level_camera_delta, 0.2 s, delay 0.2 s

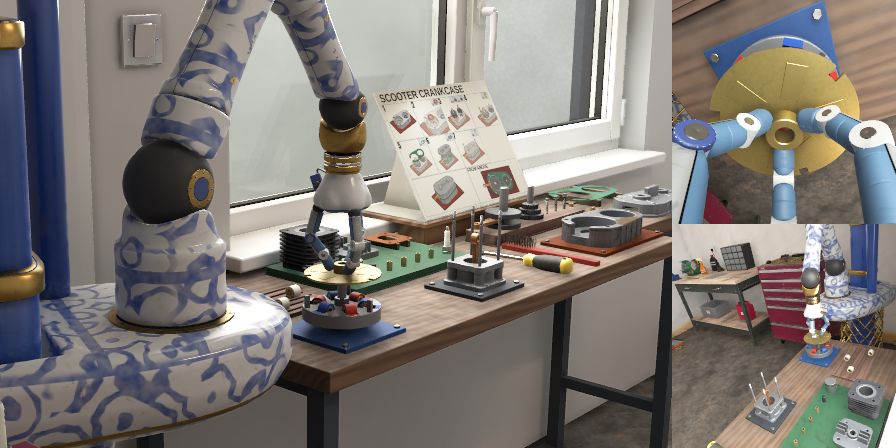R 15 457 1735, 1 100 2, 100 0 -4, 24, tips 0 -19 146, 17 10 146, -18 10 146. Base. Camera 567, 0 22 98, 100 -1 0

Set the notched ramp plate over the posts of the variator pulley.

R499505500499499501485t500516492i479488487m521488488 B500500500
